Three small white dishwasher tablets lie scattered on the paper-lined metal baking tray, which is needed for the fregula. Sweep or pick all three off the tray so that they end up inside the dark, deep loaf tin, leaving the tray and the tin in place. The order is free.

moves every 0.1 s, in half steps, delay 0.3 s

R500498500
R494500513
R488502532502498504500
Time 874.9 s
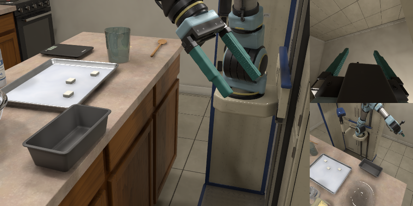C524 R540555395556567451570494571080e555489496

R478506557503498507500
R471510578504496509500
R465512593505494510500
R461510600506494513500
R459512603508494514500
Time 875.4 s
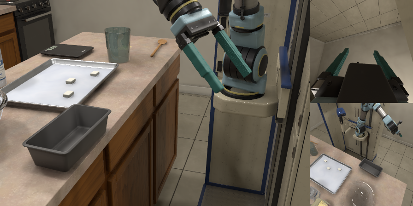C524 R535556406554570453569496572080e557487501

R459514603510492515500
R459516603510492515500
R458514605510492515500
R458514605510492515500
R457514602510492515500
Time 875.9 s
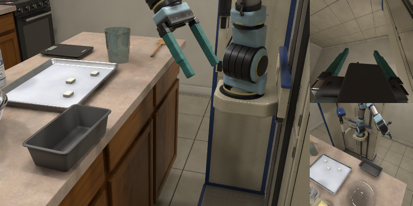C524 R524560433547579460565499576080e562485511

R456516604510492518500
R456516604510492518500
R457516602510492518500
R456516604510492518500
R456516604510492518500
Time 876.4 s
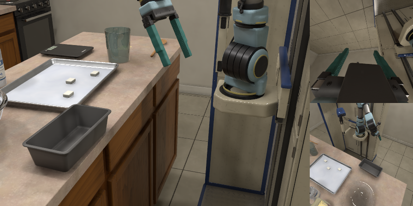C524 R514564458538587469560502580080e566485517

R455516601512492519500
R455518601512492519500
R454518603510492518478
R454518603510492518500
R455518601512492519500
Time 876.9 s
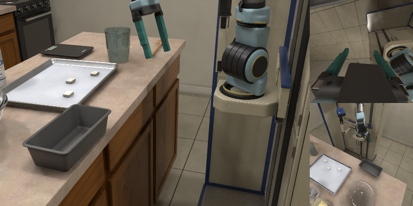C524 R502569485525595479554504584080e569485521

R455518601512492519500
R453520600510492518500
R452520602510492518500
R452520602510492518500
R453520600509492520500
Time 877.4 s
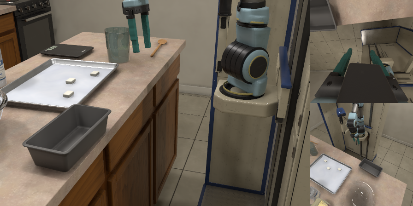C524 R490574512510599489547505588058e570485523

R453524600510492518500
R453524600510492518500
R453524598510492518500
R451524597510494518500
R451526597509494517500
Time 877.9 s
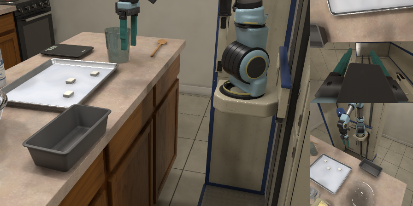C524 R478580540495600497539505592058e564485522

R451530597509494517500
R451532597509494517500
R450534594509494517500
R450538591508494514500
R449542588508494514500
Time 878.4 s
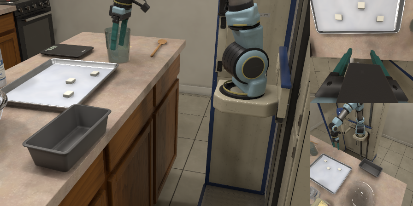C524 R465587566480598504533503594058e550487521

R448548586508494514500
R452554576504496512500
R455560564
R463558546
R472548523
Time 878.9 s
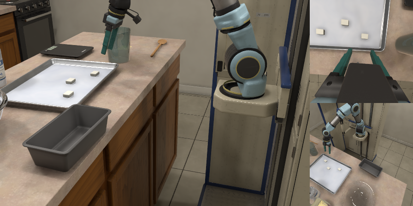C524 R452599590469595509527500596058e530494528

R485528510
R493510503
hold
hold
hold
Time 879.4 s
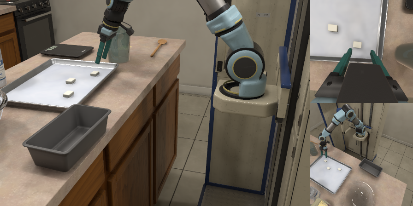C524 R445611598467594509527500596058e517503537

hold
hold
R501498498
hold
R501498498
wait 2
R490514494502502501500
R479530488
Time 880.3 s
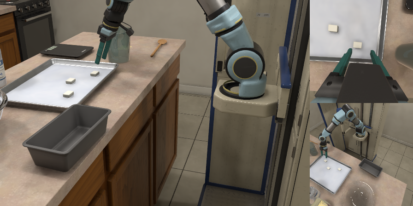C524 R445611598467594509527500596058e517503537

R473544486500504500500e464524497
R472548492e461530500
R479544497
R488532500
R496514502
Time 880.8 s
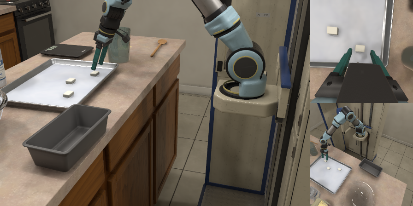C524 R440618596467594510529500596058e513505536

hold
hold
R500498500500500500470
hold
hold
hold
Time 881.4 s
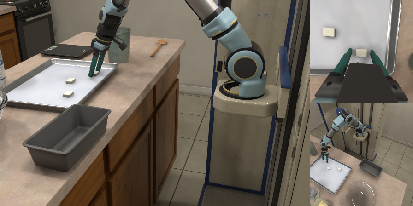C524 R438624596467594510529500596058e508510538

hold
hold
R501494498
R501476498
R501452498500500500490
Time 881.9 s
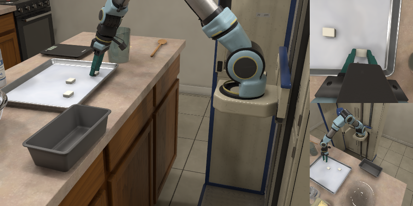C524 R438624596467594510529500596035e508510538

R501428487
R502418473
R505432465
R504456467
R501478479
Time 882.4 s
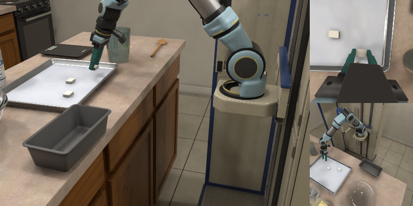C524 R438615594467594510529500596035e512506534

R501492494
hold
hold
hold
hold
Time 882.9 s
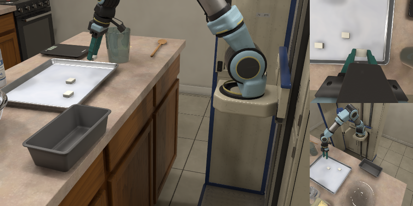C524 R438604588467594510529500596035e517501528

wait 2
R501494482
R503490457
R502486427
R503486406
R504488393
R504492388500498500500
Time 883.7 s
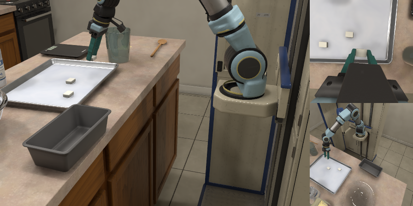C524 R438603582467594510529500596035e519500526

R503496387
R504496388
R504498388500498500500e525494447
R503498390e522496448
R503500387499498497500
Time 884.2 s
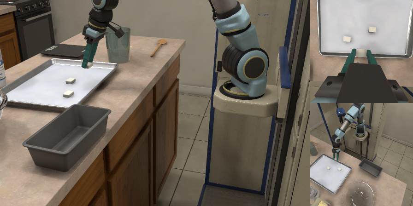C524 R439601553467594510529500596035e528495513

R504500388
R503500387500498500500
R503500390
R503498387498498499500
R503498387498498499500
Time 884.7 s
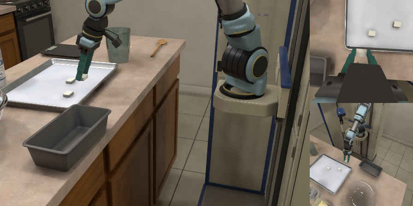C524 R440601523467594510527499596035e534494500

R503498387
R504500388500498500500
R504500388
R503500390500498500500
R502500392
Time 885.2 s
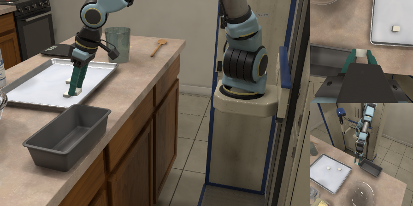C524 R440601492467594509526500597035e539496487

R502500401498498499500
R503498422
R503498448
R501498475
hold
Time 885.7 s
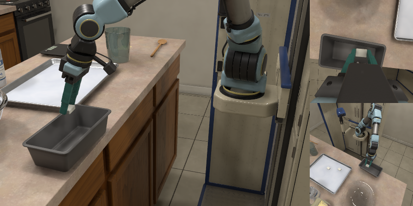C524 R441601462468594509524500597035e541502472

hold
hold
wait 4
R498500485
R496504465
R493516446e498526461
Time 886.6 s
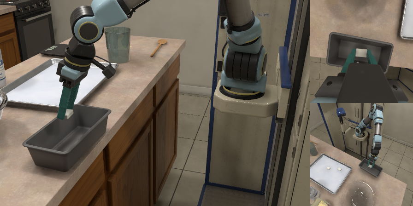C524 R441601459468594508524500597035e541502471

R492530439499498502500
R493552449
R496566467
R498568485
R499560497
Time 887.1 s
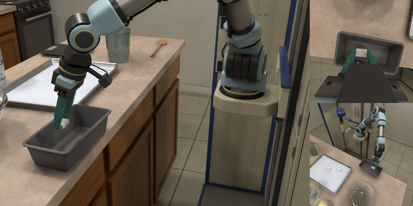C524 R440605449468594508524500597035e540508464

R502544501
R502530501500500500514
R502514501500500500508
hold
hold
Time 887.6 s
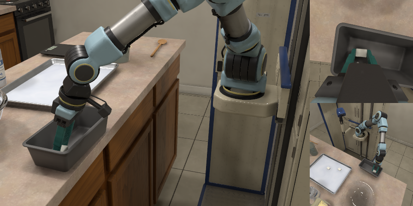C524 R439622444467594508523500597035e534515457

hold
hold
R500478500
R499454502
R500428504
R500416512
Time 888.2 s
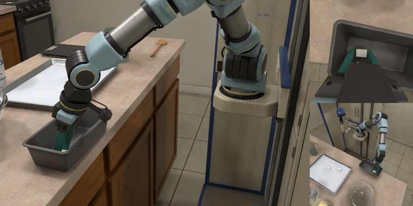C524 R439623444467594508524500597043e534516457

R497420536
R492438563500500500515
R490462590
R489482603500502500500
R487492611
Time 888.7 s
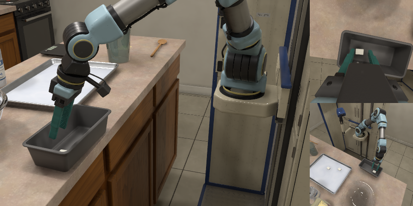C524 R439606448467594508523500597043e539508464

R488496612502502501500
R488498612
R489500610
R488498612500502500500
R487498611e481494540
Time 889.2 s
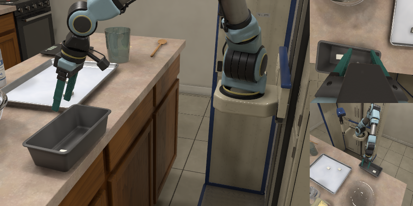C524 R436601475467594508525500597058e537501478

R488498612500502500500
R488498609502502501500
R487498611
R488500612500502500500
R489498610
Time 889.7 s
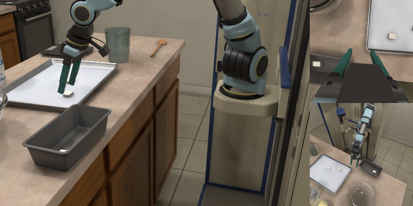C524 R432601505467594508526500597058e532498490

R488498609500502500500
R487500611502502501500
R487502611
R488506609499502502500
R486512608
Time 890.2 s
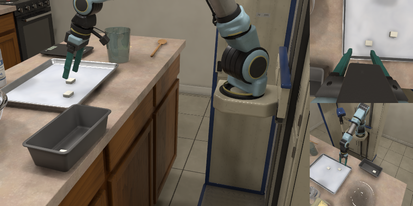C524 R429601534467594509527500596058e525498503

R483522602502502501500
R480530591502502501500
R483532567
R489526542
R494516517
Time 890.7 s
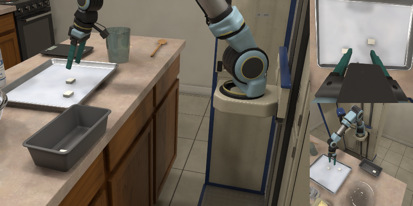C524 R425604563466594510529500596058e515503517

hold
hold
hold
hold
hold
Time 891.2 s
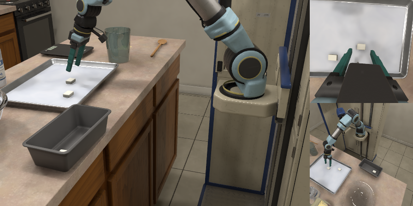C524 R422610574466593511529500596058e509507523

R501498498
hold
R501498498
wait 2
R496516502
R490534505500502500500
R484550507
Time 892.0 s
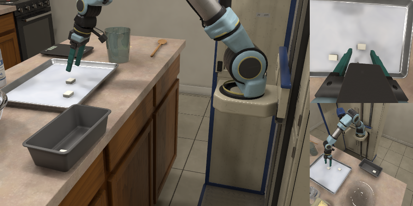C524 R422610573466593511529500596058e509507523

R484554507500502500500
R487546506
R491530504e479520504
R495514501e488510500
Re496504500
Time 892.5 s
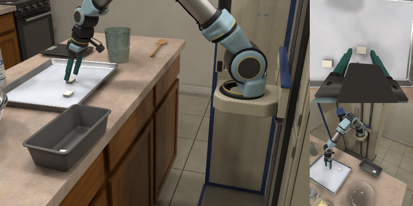C524 R418622575466594511530500595058e502513525

hold
R502498501500500500470
hold
hold
hold
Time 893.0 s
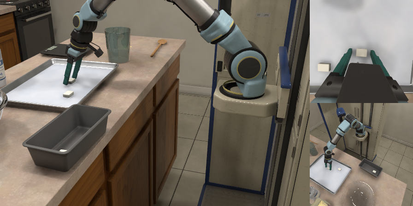C524 R417624575466593511530500595052e500515525

hold
hold
R501494498
R501476498499500502490
R501452498
R504428486500500500500
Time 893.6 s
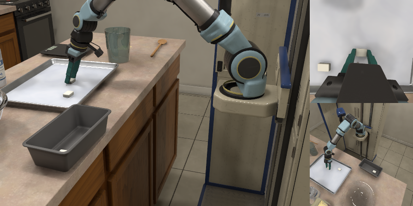C524 R417624575466593511530500595035e500515525

R507416474
R508430467
R509454470
R505480480
hold
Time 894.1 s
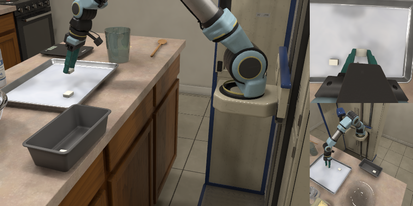C524 R418610572466593511530500595035e506509521

hold
R502498501
hold
hold
hold
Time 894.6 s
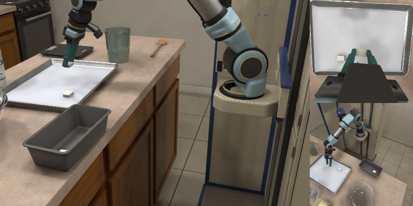C524 R419604568466593511530500595035e510506518

R501498503
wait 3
R505494480
R511490458
R516486430
R520486412
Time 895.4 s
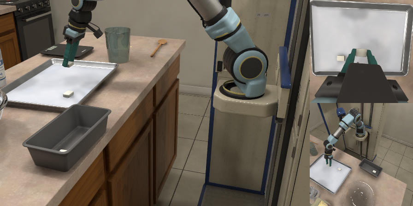C524 R419604568466593511530500595035e510506519

R523488400501498498500
R525490396
R525494393498498499500e536486447
R525496393498498499500
R525498393499496497500
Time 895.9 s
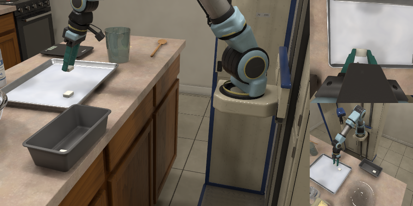C524 R424601546466593511530500596035e518501509

R526498394
R526498392
R526498392500498500500
R525498393
R525498396498498499500
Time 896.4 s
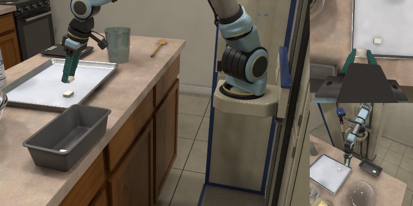C524 R430601517467594510528500596035e528498496

R525500396
R525500393499496497500
R525498393
R524500395
R524512398500498500500
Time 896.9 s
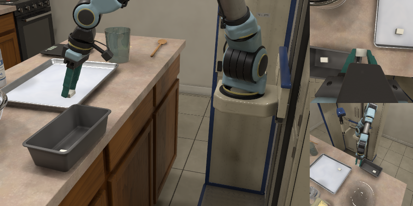C524 R437601488467594509526500597035e536498485

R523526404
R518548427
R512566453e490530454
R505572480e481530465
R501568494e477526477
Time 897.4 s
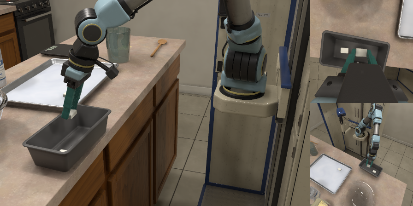C524 R443605461468594508524500597035e541502473

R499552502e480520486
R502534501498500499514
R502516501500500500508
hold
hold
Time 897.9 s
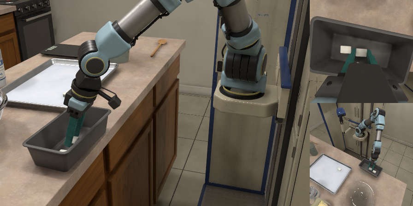C524 R444622457468594508524500597035e537509464

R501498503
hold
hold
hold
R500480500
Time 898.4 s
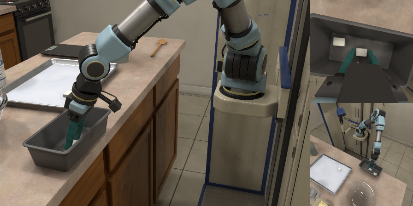C524 R444623457468594508524500597043e536510463

R500458500
R500434504
R498422511
R497424528
R493436550
R487458576500502500500
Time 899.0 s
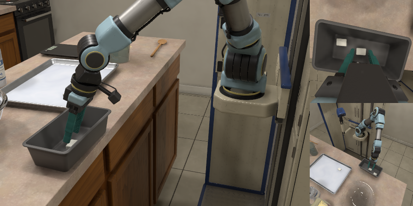C524 R444615457468594508524500597043e539507466

R484476593500502500515
R483488602500502500500
R482496604
R482500604499502502500
R483500602
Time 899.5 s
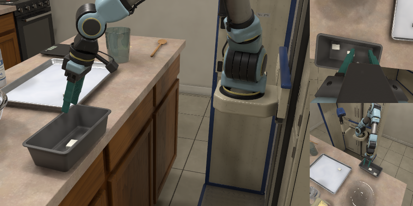C524 R441601473468594508525500597043e541499477

R482498604500504500500
R483500602
R483502602502502501500
R482502604
R480508600500502500500
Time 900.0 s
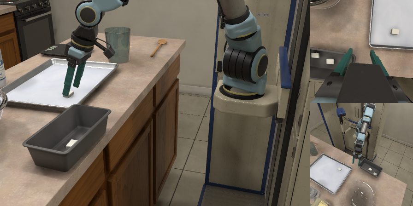C524 R436601500468594508527501596058e535497489

R480514600500504500500
R479522593
R478528583499502502500e455518529
R481530559
R487526537
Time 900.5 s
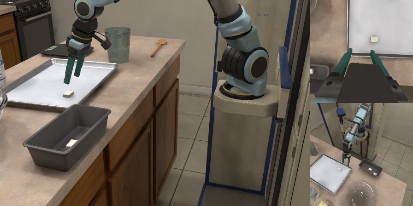C524 R431604530468594510529500596058e524499502

R493514515
hold
R500498500
R502498501
R502502501
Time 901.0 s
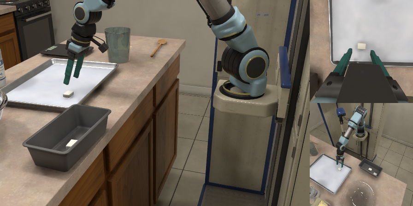C524 R427610541467594509530501596058e517502505

R496516502
R490534505502502501500
R484546507
R481550508
R484542507
R491530504
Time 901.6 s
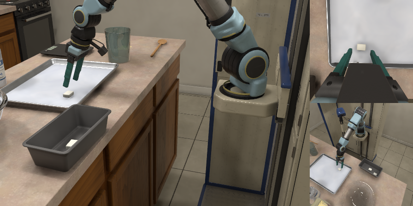C524 R426614542467594510530500595058e515504505

R496514502
hold
hold
R501498498500500500470
hold
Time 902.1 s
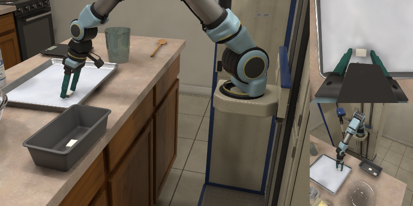C524 R422624543467594510530500595058e508509507

hold
R502498501
hold
hold
R500494500
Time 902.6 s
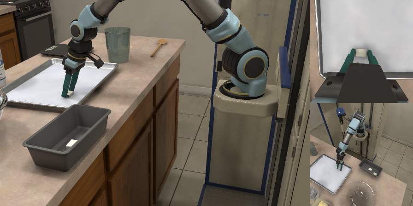C524 R422624543467594511530500595036e508509507

R500476500
R502452497500500500490
R504428486
R507418474
R508432467
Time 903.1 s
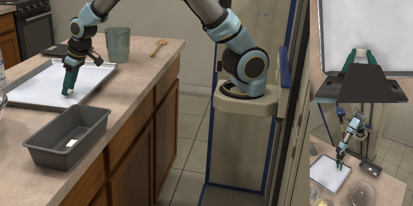C524 R422620543467594510530500595035e509508507

R510454468
R507478481
hold
hold
hold
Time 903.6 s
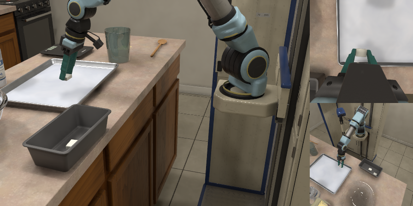C524 R424604536467594510530500595035e518502502

R500498500
hold
R498498499
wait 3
R509494482
R518490459
R528486430503498499500
